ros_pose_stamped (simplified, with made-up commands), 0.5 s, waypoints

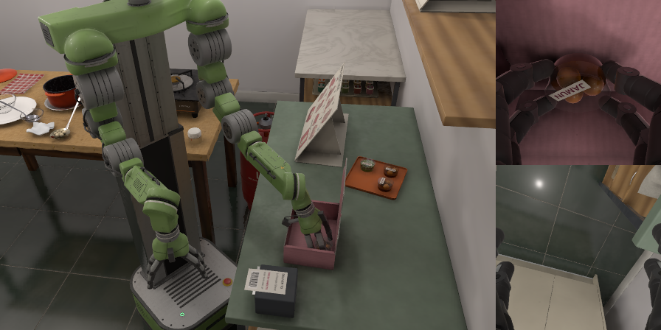R 481 -266 128, 5 -2 -100, 50 87 1, 126, tips 19 -74 146, 18 74 147, -18 74 146, -18 -74 147. L 626 184 26, 33 24 -91, -59 81 0, 40, tips 19 27 146, 18 -29 146, -18 -29 146, -18 28 146. Base. Camera 1226 -607 1098, -61 51 -61, 66 75 -4
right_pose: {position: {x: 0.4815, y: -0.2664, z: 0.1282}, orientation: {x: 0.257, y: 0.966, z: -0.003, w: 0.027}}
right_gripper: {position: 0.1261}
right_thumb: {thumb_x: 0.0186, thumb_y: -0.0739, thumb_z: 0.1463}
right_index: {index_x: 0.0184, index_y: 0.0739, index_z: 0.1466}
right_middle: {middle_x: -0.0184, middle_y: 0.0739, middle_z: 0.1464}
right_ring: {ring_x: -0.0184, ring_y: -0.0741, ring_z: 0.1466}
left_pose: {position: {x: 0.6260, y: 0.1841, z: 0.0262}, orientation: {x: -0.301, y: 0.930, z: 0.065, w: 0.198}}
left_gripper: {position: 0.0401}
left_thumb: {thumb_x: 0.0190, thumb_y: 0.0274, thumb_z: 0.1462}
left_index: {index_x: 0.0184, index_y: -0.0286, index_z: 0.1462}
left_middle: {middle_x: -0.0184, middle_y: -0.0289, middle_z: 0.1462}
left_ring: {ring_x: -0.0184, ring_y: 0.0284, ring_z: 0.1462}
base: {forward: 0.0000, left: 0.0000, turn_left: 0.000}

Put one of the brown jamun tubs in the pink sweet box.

right_pose: {position: {x: 0.4813, y: -0.2663, z: 0.1284}, orientation: {x: 0.257, y: 0.966, z: -0.003, w: 0.027}}
right_gripper: {position: 0.1258}
right_thumb: {thumb_x: 0.0186, thumb_y: -0.0741, thumb_z: 0.1465}
right_index: {index_x: 0.0184, index_y: 0.0742, index_z: 0.1464}
right_middle: {middle_x: -0.0184, middle_y: 0.0743, middle_z: 0.1460}
right_ring: {ring_x: -0.0184, ring_y: -0.0743, ring_z: 0.1463}
left_pose: {position: {x: 0.6259, y: 0.1845, z: 0.0530}, orientation: {x: -0.301, y: 0.930, z: 0.065, w: 0.198}}
left_gripper: {position: 0.0475}
left_thumb: {thumb_x: 0.0189, thumb_y: 0.0313, thumb_z: 0.1464}
left_index: {index_x: 0.0184, index_y: -0.0330, index_z: 0.1463}
left_middle: {middle_x: -0.0184, middle_y: -0.0322, middle_z: 0.1466}
left_ring: {ring_x: -0.0184, ring_y: 0.0319, ring_z: 0.1466}
base: {forward: -0.0001, left: 0.0000, turn_left: 0.001}
